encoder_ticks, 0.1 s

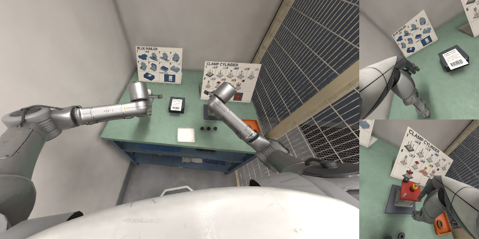R joints 19 33 -26 112 3 -100 71, 602 -338 178, 0 0 -100, 77 -64 1, 20, tips 14 25 134, 16 76 136, 6 47 80, -10 43 71. L joints 59 42 -77 112 29 -79 88, 643 82 209, 0 0 -100, -100 0 0, 104, tips 9 10 133, 25 -112 135, 6 -113 135, -11 -113 131. Torso joints 867. Base. Camera 128 -12 755, 57 -9 -82, -16 -99 0
2266,2423,1754,3322,2084,908,2850,20,14,25,134,16,76,136,6,47,80,-10,43,71,2719,2521,1177,3317,2374,1150,3047,104,9,10,133,25,-112,135,6,-113,135,-11,-113,131,867,0,0,2048

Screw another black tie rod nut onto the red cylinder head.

2197,2464,1746,3380,2111,992,2799,20,15,25,134,16,76,136,6,47,80,-10,43,71,2719,2521,1177,3316,2373,1150,3047,104,9,10,133,25,-112,135,6,-113,135,-11,-113,131,868,0,0,2048
